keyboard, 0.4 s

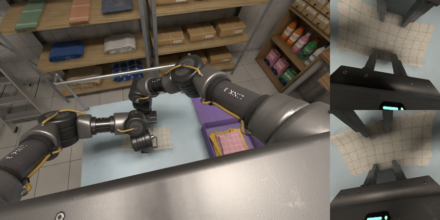R -96 761 322, 1 98 -21, -100 0 -5, 40. L -92 760 231, -1 98 21, 100 0 5, 40. Base. Head -12 60. Camera 796, 0 87 50, 100 0 0

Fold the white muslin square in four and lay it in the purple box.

R> a1 f20 s2 L> a1 f19
